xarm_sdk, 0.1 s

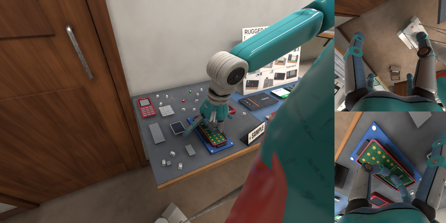R 226 -360 825, -3 -3 -100, 92 -38 -1, 7, tips 0 -10 111, 96 0 108, 0 10 112, -96 0 109. L 452 199 1199, 0 0 -100, 0 -100 0, 126, tips 0 73 123, 73 0 123, 0 -73 123, -73 0 123. Base. Head -45 43. Camera 135 -59 1162, 52 -52 -68, -71 -71 0
right.set_servo_cartesian([226.4, -359.6, 825.3, -179.2, 2.4, 67.6])
right.set_gripper_position(49)
right.move_thumb(0.0, -10.3, 111.3)
right.move_index(96.1, 0.0, 108.3)
right.move_middle(0.0, 10.4, 111.7)
right.move_ring(-96.1, 0.0, 108.7)
left.set_servo_cartesian([452.0, 199.4, 1198.8, 179.9, 0.1, 0.0])
left.set_gripper_position(850)
left.move_thumb(0.0, 72.7, 123.1)
left.move_index(72.8, 0.0, 123.1)
left.move_middle(0.0, -72.8, 123.1)
left.move_ring(-72.8, 0.0, 123.1)
base.move(0.0, 0.0, 0.0)
head.move(-44.9, 43.0)

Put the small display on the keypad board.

right.set_servo_cartesian([235.8, -351.4, 835.6, -179.1, 2.5, 77.7])
right.set_gripper_position(59)
right.move_thumb(0.0, -12.4, 111.3)
right.move_index(96.2, 0.0, 108.2)
right.move_middle(0.0, 12.5, 111.7)
right.move_ring(-96.9, 0.0, 108.1)
left.set_servo_cartesian([452.0, 199.5, 1198.8, 179.9, 0.2, 0.0])
base.move(0.1, 0.0, 0.0)
